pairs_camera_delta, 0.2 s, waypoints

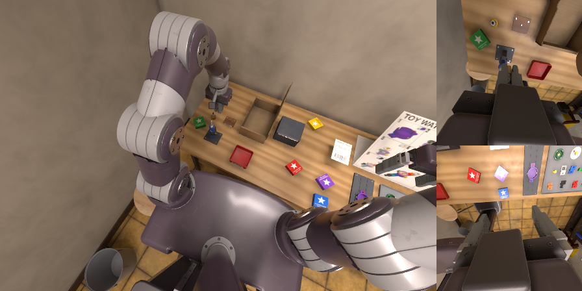R 511 82 491, 0 43 90, 94 32 -15, 94. L 3 -161 770, 1 42 91, 90 39 -19, 10. Base. Head 20 64. Camera 1631, 0 -43 -90

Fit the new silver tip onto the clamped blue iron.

R: position x=+0 y=+0 z=+0 rotation rx=+0.1 ry=+0.1 rz=+0.0 | L: position x=-26 y=+22 z=-17 rotation rx=-0.6 ry=-0.4 rz=+0.2 grip=-10 | base forward=+0 left=+0 turn_left=+0.0 | head pan=-0.2 tilt=+0.0
